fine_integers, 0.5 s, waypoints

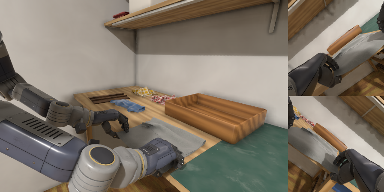R 459 -135 765, 52 8 -85, 84 11 53, 27, tips 15 25 124, 21 67 125, 4 68 125, -13 65 122, -28 68 109. L 452 102 766, 52 -4 -85, -85 6 -52, 23, tips 15 -28 125, 21 -65 125, 4 -66 125, -13 -65 122, -28 -70 110. Base. Camera 198 -398 1070, 56 78 -27, 81 -58 1
45876,-13514,76525,17859,20480,5899,2733,1536,2547,12420,2098,6742,12491,408,6818,12502,-1285,6513,12196,-2761,6751,10910,45159,10172,76591,-18510,19825,-5658,2282,1527,-2758,12459,2117,-6485,12536,384,-6595,12533,-1286,-6505,12186,-2799,-6975,10961,0,0,0

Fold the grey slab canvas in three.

45175,-13670,76772,17795,20409,5918,1221,1544,3444,12427,2099,5950,12504,407,6016,12523,-1286,5516,12200,-2764,5815,10911,44508,10220,76835,-18416,19758,-5721,1061,1516,-3445,12461,2121,-5720,12542,382,-5900,12517,-1287,-5443,12190,-2747,-5711,10961,15,-2,2
